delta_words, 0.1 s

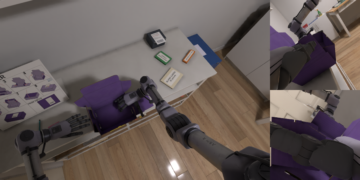R -61 843 255, -39 88 -26, -82 -46 -35, 62, tips 122 7 46, 24 84 127, 5 84 124, -14 81 121, -41 106 100. L -334 774 99, 25 96 13, -84 28 -46, 28, tips 56 -104 74, 30 -143 97, 5 -152 103, -20 -145 97, -44 -122 85. Base. Camera 1662, 0 91 42, 100 0 0

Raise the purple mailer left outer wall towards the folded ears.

R right 3 down 8 near 7 tipnear 2 tipright 1 close 1t500500501i500500500m500498500r500498500l500503497 L left 24 down 8 near 13 tipaway 1 tipright 1 open 1t500500500i500500500m500500497r500500500l500500500 B500500500
